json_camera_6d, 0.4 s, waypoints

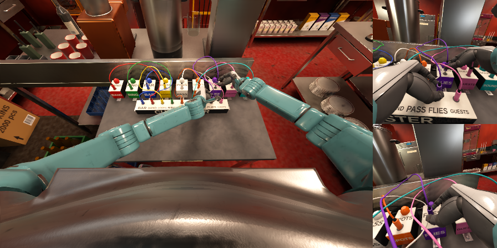R 177 -233 689, -68 3 73, 41 -81 42, 9, tips 15 30 124, 15 64 125, 7 44 70. L 133 -142 662, 66 7 75, 36 85 -39, 10, tips 15 -29 124, 15 -64 125, 6 -44 77. Base. Head 0 62. Camera 610, 0 -47 -88
{"right": {"position": [0.177, -0.233, 0.689], "rotation": [-0.605, -0.581, -0.545, 0.408, -0.813, 0.415], "gripper": 0.009, "thumb": [0.015, 0.030, 0.124], "index": [0.015, 0.064, 0.125], "middle": [0.007, 0.044, 0.070]}, "left": {"position": [0.133, -0.142, 0.662], "rotation": [0.660, -0.528, -0.534, 0.358, 0.847, -0.394], "gripper": 0.010, "thumb": [0.015, -0.029, 0.124], "index": [0.015, -0.064, 0.125], "middle": [0.006, -0.044, 0.077]}, "base": [0.000, 0.000, 0.000], "head": [-0.001, 1.084]}

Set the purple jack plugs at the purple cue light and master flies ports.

{"right": {"position": [0.174, -0.243, 0.673], "rotation": [-0.648, -0.583, -0.490, 0.408, -0.809, 0.423], "gripper": 0.009, "thumb": [0.016, 0.030, 0.125], "index": [0.015, 0.064, 0.126], "middle": [0.006, 0.043, 0.074]}, "left": {"position": [0.136, -0.151, 0.649], "rotation": [0.661, -0.554, -0.506, 0.358, 0.826, -0.436], "gripper": 0.010, "thumb": [0.015, -0.029, 0.124], "index": [0.015, -0.065, 0.125], "middle": [0.006, -0.044, 0.076]}, "base": [0.000, 0.000, 0.000], "head": [-0.001, 1.081]}
